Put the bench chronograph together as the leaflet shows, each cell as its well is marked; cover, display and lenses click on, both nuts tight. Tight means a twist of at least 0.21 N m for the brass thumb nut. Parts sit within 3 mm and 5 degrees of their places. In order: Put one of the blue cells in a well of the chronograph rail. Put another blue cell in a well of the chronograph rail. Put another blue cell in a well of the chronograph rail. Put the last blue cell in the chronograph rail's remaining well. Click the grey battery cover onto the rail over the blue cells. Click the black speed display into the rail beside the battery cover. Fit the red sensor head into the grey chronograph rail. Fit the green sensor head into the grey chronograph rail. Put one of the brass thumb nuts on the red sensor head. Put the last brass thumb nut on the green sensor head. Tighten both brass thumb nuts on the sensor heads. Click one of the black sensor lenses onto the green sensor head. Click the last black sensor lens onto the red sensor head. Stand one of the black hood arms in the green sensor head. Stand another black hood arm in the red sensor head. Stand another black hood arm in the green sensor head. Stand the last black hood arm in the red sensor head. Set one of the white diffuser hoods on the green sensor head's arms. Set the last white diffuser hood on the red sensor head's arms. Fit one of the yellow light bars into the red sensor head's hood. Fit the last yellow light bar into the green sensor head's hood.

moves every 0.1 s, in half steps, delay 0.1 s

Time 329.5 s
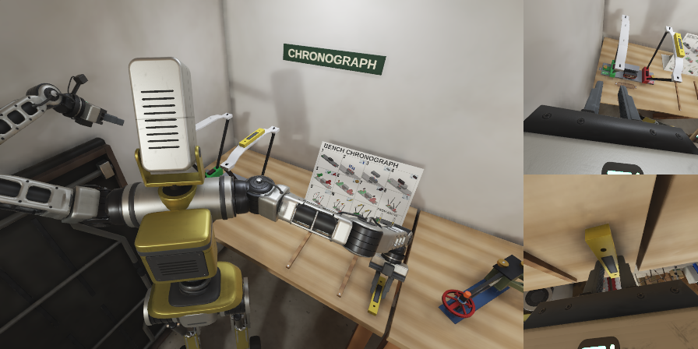C539 R592726362470582451586500448025e559642356 L373608451541565564583502445028e337587346

R503444505498498501500e494474487
R514446534499490508500e513486522
R528462571502478516500e529498558
R530476601508466521500e536510578
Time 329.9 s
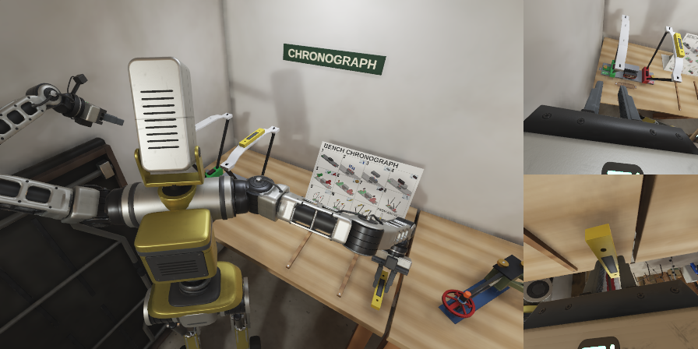C539 R594718365470581450587502451025e559638356 L372608451541565564583502445028e337587346

R521484615516460523500
R505486621527454520500
R492484623536448519500
R480480620539446517500e503508515
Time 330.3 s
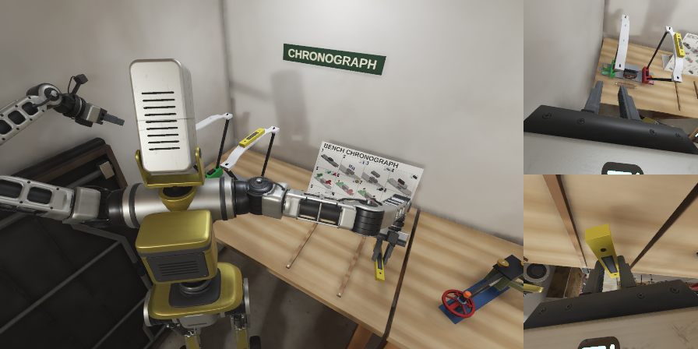C539 R598713389472583451596521480025e565640371 L373608451541565564583502445028e337587347

R472476616542446514500
R465472609544446513500
R459470605545448512500
R456468600545448512500e498512497
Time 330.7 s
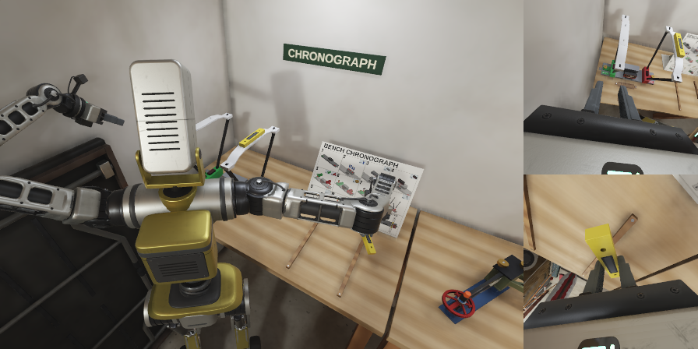C539 R593708415479593468591530528025e565640373 L373608451541565564583502445028e337588347

R455464596547448511500e498518497
R450462592547450511500e498514497
R446460590550450511500e500516503
R441452593550450511500e500516507
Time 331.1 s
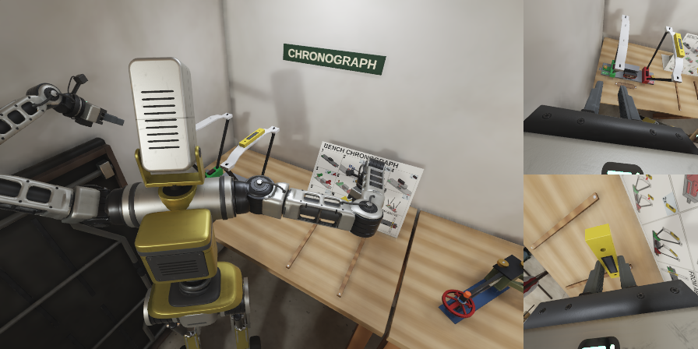C539 R582701436479598494570519569025e565643373 L373608451541565564583502445028e337587347

R438446596550454511500e503514518
R434442596549458510500e503512522
R430438594549462510500e504508527
R427434591546466509500e505504531
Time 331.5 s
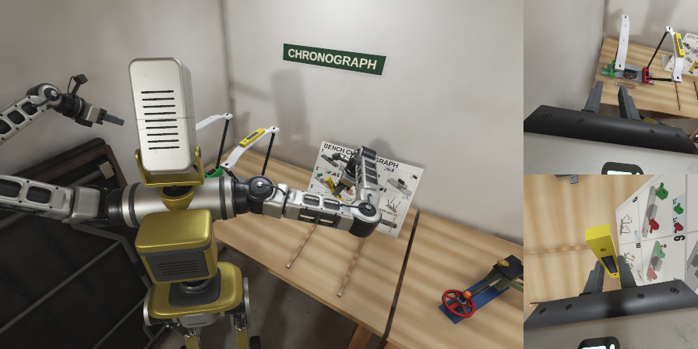C539 R569689457469593521540493591025e566646376 L373608451541565564583502445028e337587346

R427430587543470509500e506498535
R426430582539476507500e506494535
R426428579536482506500e505492541
R427426577532486504500
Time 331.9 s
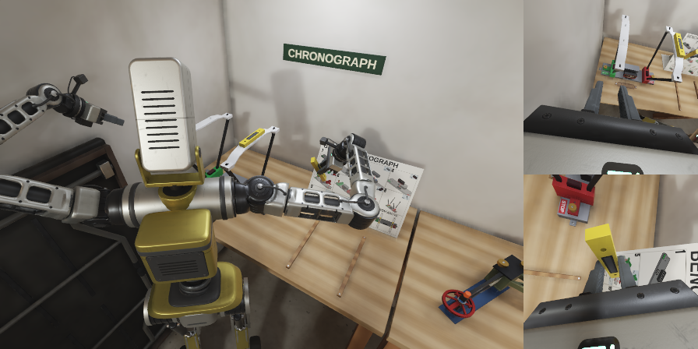C539 R553674476457581541520464591025e567646384 L373608451541565564583502445028e337587346

R426426575530490504500
R423426572526494501500
R423426567523498498500
R420426564522500497500
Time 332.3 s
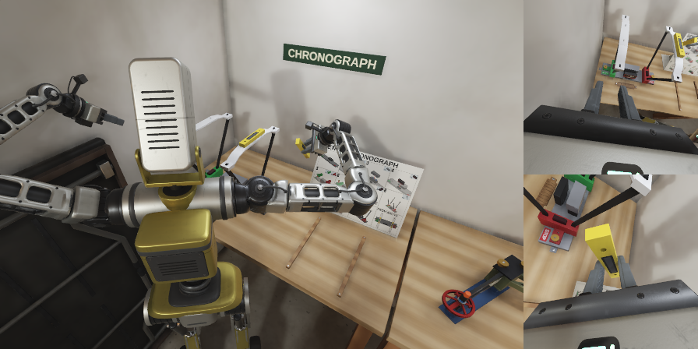C539 R537658492452569553513445583025e567642394 L373608451541565564583502445028e337587346

R418428561520500493500
R415430556516500491500
R411432551513502488500
R408434546513502484500
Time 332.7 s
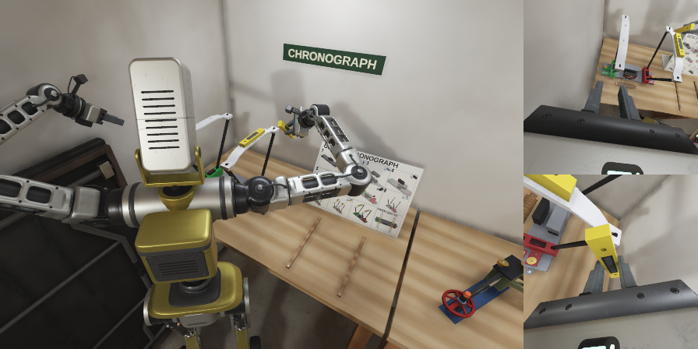C539 R519643506455563563510434574025e566634408 L373608451541565564583502445028e337587346

R405440543510502480500e463438576
R401446536507500478500
R397452527504500475500
R391462519501496470500
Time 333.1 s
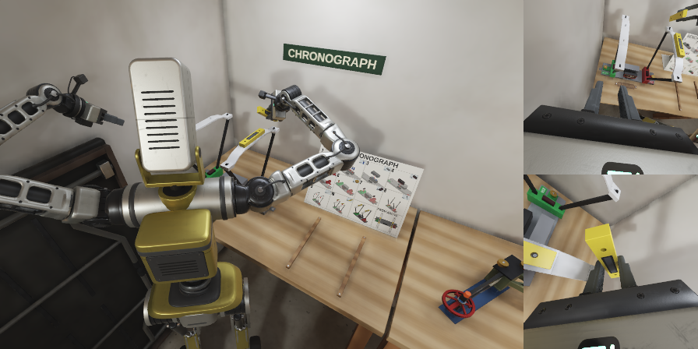C539 R498629515464565568500428569025e557621425 L373608451541565564583502445028e337587346

R387468514499494464500
R385478508495490459500e396422564
R384490502492484454500
R384504496489480447500
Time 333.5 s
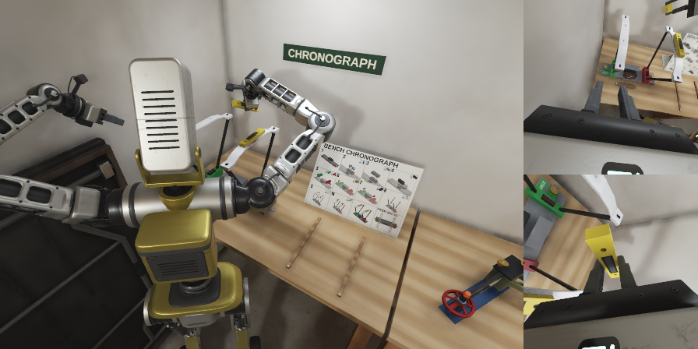C539 R473622518480573565478432570025e539605440 L373608451541565564583502445028e337587346

R387520492487476443500
R393530491484472440500
R400536490483470438500
R411536489483470438500
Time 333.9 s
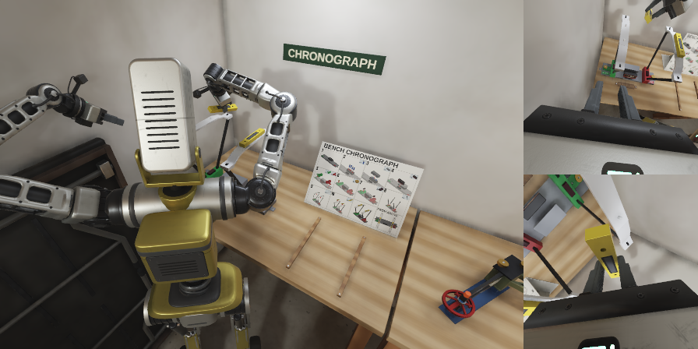C539 R449626517503583556442456568025e508595451 L373608451541565564583502445028e337587347

R424536490484472443500
R445534492488478455500
R468532496492484469500
R486520498497492485500
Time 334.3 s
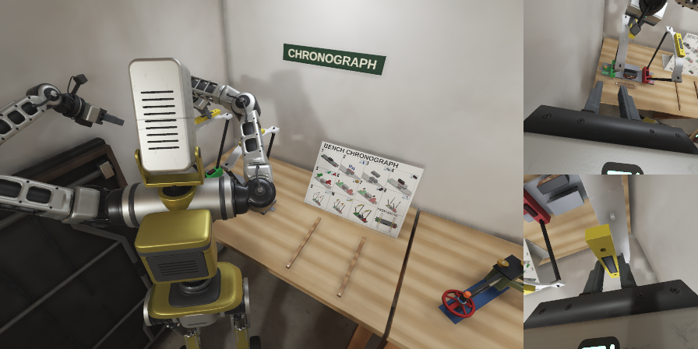C539 R433633515527583548418494557025e480597453 L372608451541565564583502445028e337587346

hold
R500500500
hold
R497500502
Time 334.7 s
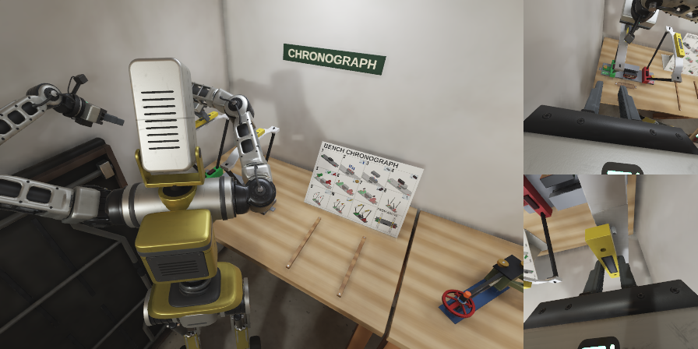C539 R431636515531582548416500554025e476599452 L373608451541565564583502445028e337587347

R487500509
R478502513
R483504510502500499500
R493504505
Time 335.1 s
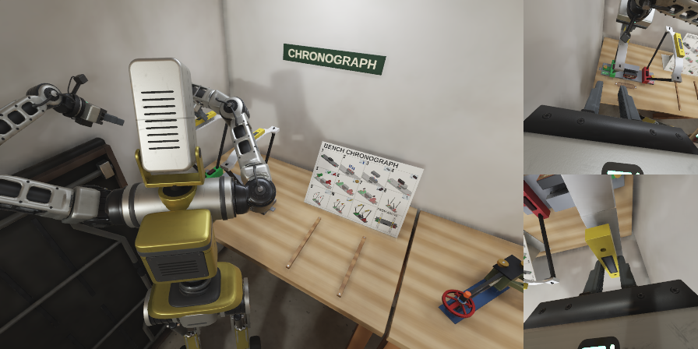C539 R428636517531582548416500555025e472601452 L373608451541565564583502445028e337587347

R501506502
R500510500
R500514500
R500514500
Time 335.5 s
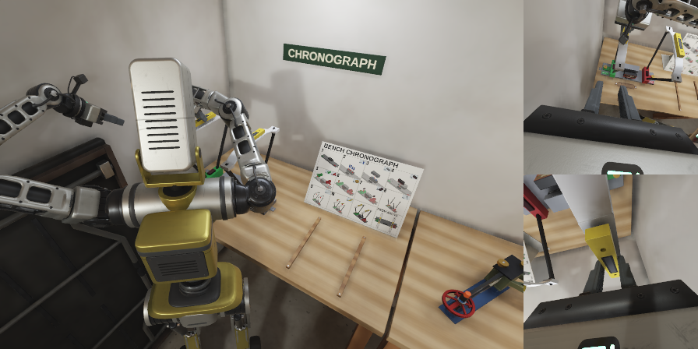C539 R428638517531582549416500554025e471601452 L373608451541565564583502445028e337587347

R500510500
hold
R503502500
R501502502500500500500
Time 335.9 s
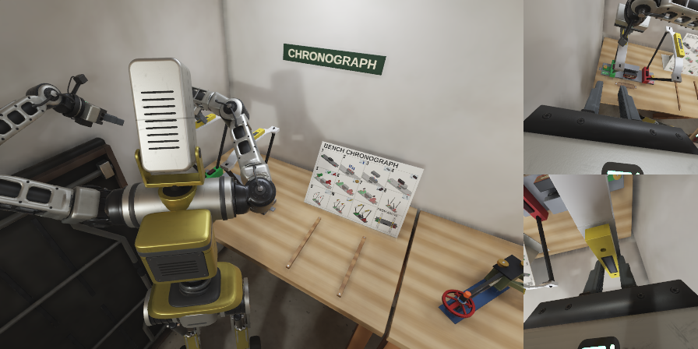C539 R428640517531582548416500554025e472602453 L373608451541565564583502445028e337587347

R501502502
hold
R500502500500500500510 L499498498500500500532
R501502502500500500509 L500482490502502503500
R500498500 L500464480503506508500
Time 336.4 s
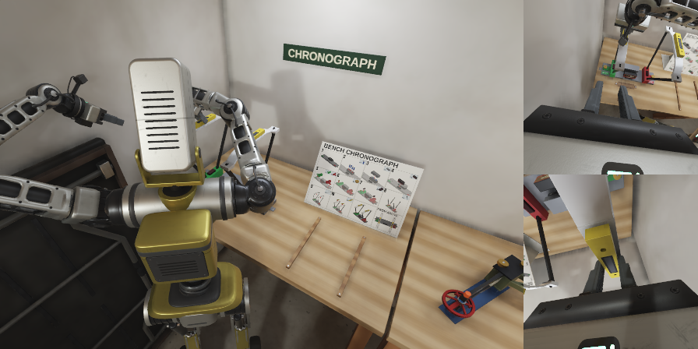C539 R428640517531582548416500554035e472602453 L373608451541565564583502445040e337587346

R498478497 L502446462506510513500
R495458493 L501436446508512514500e490520480
R498446494502496503500 L500444431509514516500e484530477
R505444497500490507526 L499458430508512514500e490530473
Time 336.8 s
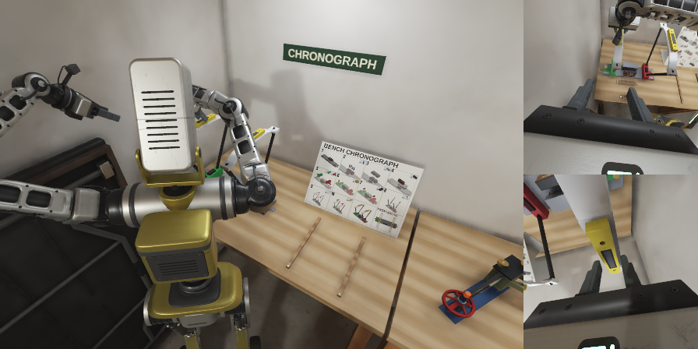C539 R428635517531582548416500554034e471601452 L373597443540565565579511440060e337589343

R523444505503482518500 L501476440505510511500
R540448511507474527500 L503490456503508508500
R544466513506474525500 L502498479501504504500
R534484510504480519500 L501500494
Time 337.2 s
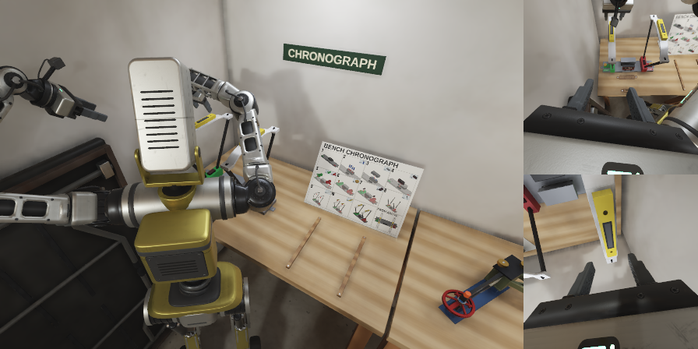C539 R432624517514583554411488543060e484594451 L373591430539565565573521435060e336595337

R516496506503488510500
R506500501
hold
hold
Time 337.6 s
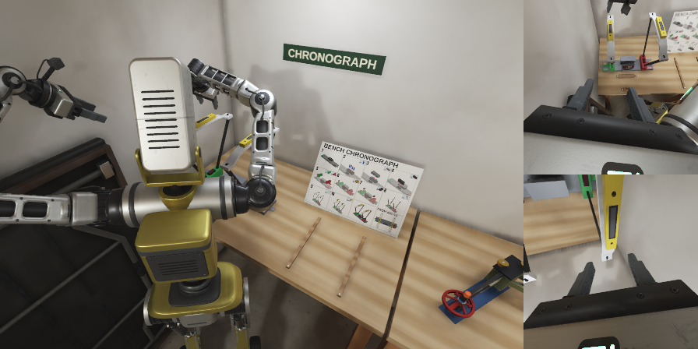C539 R437621519501583556408478533060e496594452 L373591430539566564572521434060e336595337

hold
hold
hold
hold
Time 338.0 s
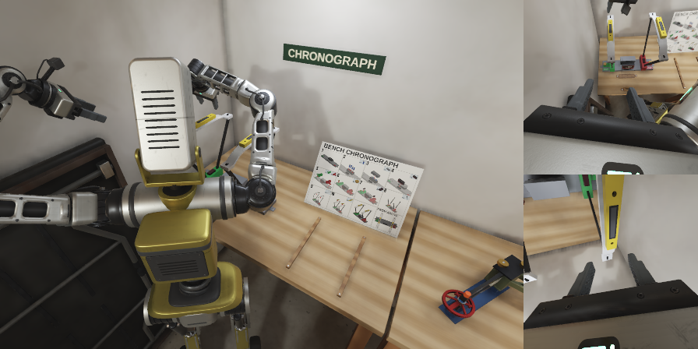C539 R437621519501583556408479534060e496594452 L373591430539566564572521434060e336595337

hold
hold
hold
hold
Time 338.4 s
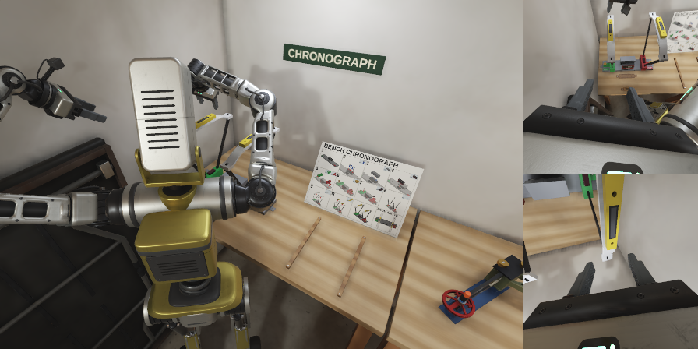C539 R437622519501583556408479534060e496594452 L373591430539566564572521434060e336595337

done
